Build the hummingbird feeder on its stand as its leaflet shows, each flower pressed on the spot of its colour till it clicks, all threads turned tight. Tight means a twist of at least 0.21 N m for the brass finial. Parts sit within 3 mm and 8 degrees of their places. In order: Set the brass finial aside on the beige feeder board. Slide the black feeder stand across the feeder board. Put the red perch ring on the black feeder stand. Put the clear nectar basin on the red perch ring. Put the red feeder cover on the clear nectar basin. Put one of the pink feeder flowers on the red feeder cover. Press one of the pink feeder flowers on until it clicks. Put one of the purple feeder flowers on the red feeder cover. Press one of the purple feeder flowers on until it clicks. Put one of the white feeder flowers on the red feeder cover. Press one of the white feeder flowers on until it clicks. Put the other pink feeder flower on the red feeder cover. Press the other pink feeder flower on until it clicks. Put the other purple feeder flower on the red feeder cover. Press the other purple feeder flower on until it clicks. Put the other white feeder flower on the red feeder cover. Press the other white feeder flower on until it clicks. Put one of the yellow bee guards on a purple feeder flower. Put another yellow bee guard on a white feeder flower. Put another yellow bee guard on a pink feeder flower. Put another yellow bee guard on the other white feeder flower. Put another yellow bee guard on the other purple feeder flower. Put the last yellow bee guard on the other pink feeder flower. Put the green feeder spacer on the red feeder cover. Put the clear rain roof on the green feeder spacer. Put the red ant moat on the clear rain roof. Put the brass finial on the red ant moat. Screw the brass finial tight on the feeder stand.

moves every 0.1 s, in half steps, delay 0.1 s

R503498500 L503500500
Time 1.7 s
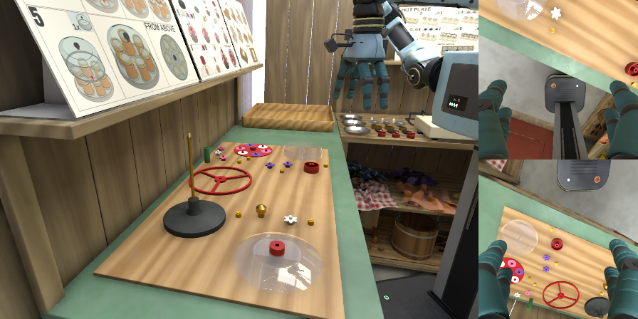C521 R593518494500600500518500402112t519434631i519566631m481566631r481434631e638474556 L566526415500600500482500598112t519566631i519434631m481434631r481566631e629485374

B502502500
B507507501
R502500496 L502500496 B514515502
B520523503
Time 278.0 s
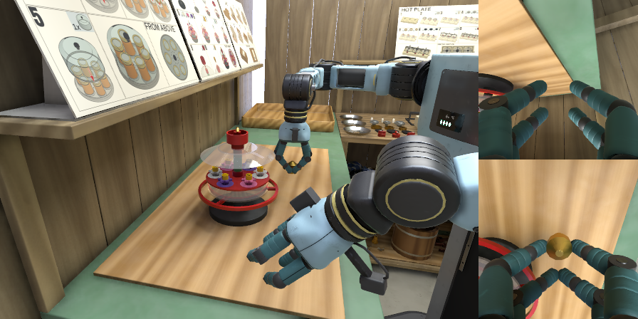C521 R536577440499600499600500494022t519482631i519520631m481507628r481493628e571523509 L510569333446574540440500420024t518520631i519480631m481480631r481521631e613528285

R503424506500374500500e500478500
R497424506503376500500e495472494
R490426504503376500500i501485495m500497499r500503499
R482428500503374500500
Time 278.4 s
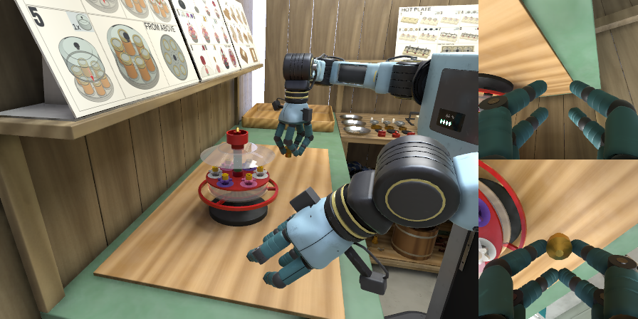C521 R536566441500600499584501555022t519482631i519520631m481507628r481493628e571519509 L510569333446574540440500420024t518520631i519480631m481480631r481521631e613528285

R473428497500374500500
R462430494500374500500
R452432489501374501500
R443436484501374501500t499508498i501486495m500498499r500502499
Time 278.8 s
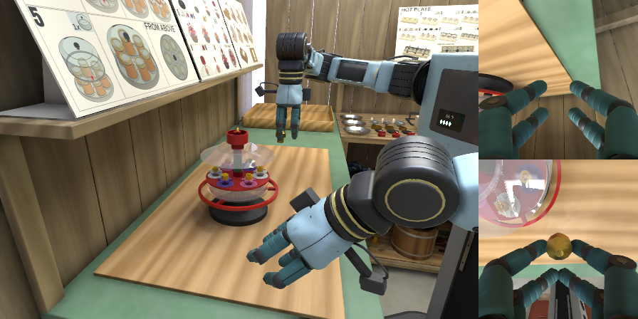C521 R531553440501600499518500598022t519482631i519520631m481507628r481493628e568516506 L510569333446574540441500420024t518520631i519480631m481480631r481521631e613528285

R435438478501374501500i501486495e462474446
R426442475501376501500i501487495m500499499r500501499e464460439
R421444472501376501500t500508498i501487496e468450435
R417450470503374503500t500507498i501488496m500500499r500501500e468450426
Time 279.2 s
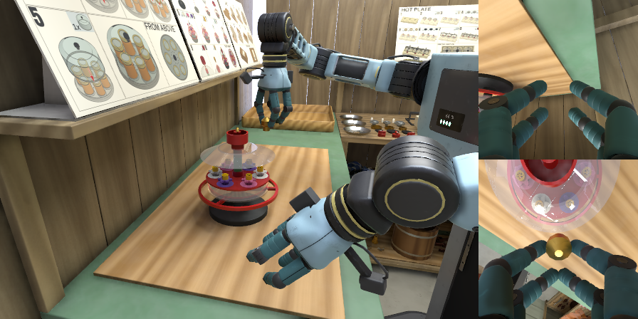C521 R521544437501600500456500590023t518481631i519520631m481507628r481493628e562512498 L510569333446574540441500420024t518520631i519480631m481480631r481521631e613528285

R415454469503374503500i501489496m500500501r500500501e470458419
R417464467501380504500i501489497
R424476469501386504500i501489497
R438492475501400504500t500506498i501490497m500501500r500499500
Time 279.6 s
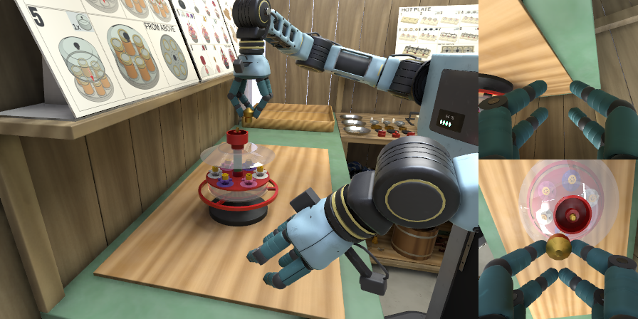C521 R507536432501600501408500539023t518481631i519520631m481508628r481493628e557505485 L510569333446574540441500420024t518520631i519480631m481480631r481521631e613528285

R456506484501416504500t500505498i501491497m500502500r500498500
R475510490501446504500t500504499i501493498m500504501r500496501
R489506497501472504500i501493498
Rt500507498i501488496m500498499r500502499
